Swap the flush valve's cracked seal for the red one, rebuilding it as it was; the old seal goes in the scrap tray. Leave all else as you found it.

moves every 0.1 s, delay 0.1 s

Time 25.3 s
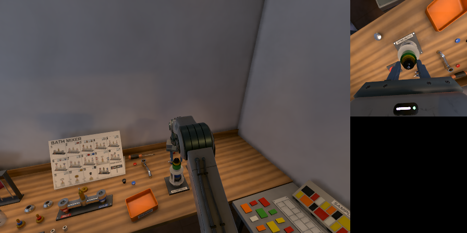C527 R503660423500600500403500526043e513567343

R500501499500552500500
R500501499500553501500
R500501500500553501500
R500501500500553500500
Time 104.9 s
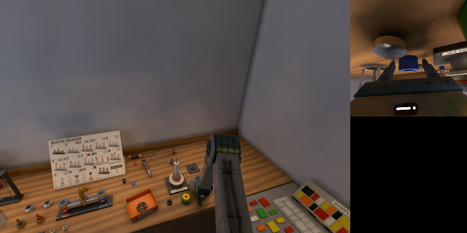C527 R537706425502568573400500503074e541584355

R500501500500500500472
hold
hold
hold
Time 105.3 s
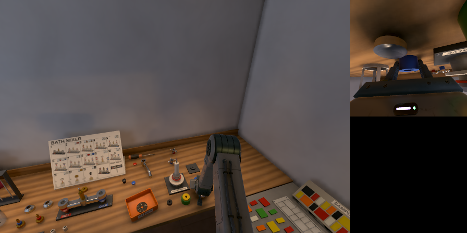C527 R537706425502568573400500503051e541584355

hold
R500501500500500500494
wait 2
R499490500
R499477500
R498463500500499500500
R496453500
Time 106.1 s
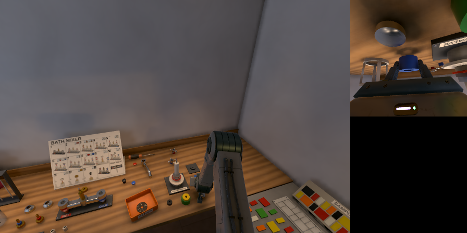C527 R536694425501568573400500502051e541576351

R492448500500498500500
R487447499
R483449499500497500500
R479450500500496500500
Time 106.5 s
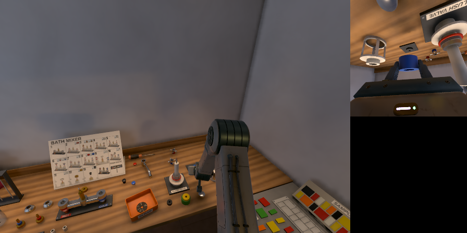C527 R531674425499568573400500499050e537559339

R475452500499495500500
R470454499500494500500
R465459499500494500500
R461465499500493500500
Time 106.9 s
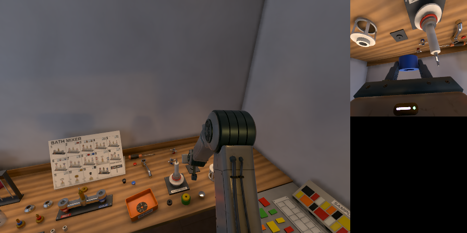C527 R519654425493568573400500491050e531548326

R460476500500493500500
R463490499500493500500
R475510500500495500500
R488524500
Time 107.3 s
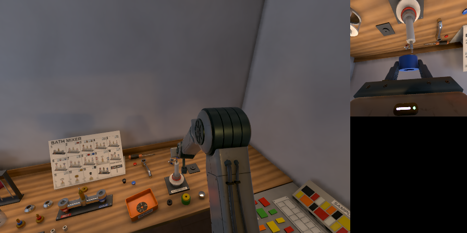C527 R504649425487568572402500482050e525546324

R496528500
R499523500
R500515500
R501508500
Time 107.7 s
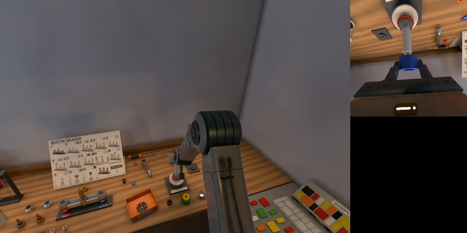C527 R503659424486568572402500481050e525550329

hold
hold
hold
R501505499
R501510499
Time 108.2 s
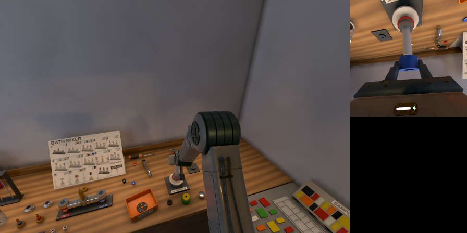C527 R503659424486568572402500481050e525551330

R500514499
R500517500e504508510
R500525500
R500533500
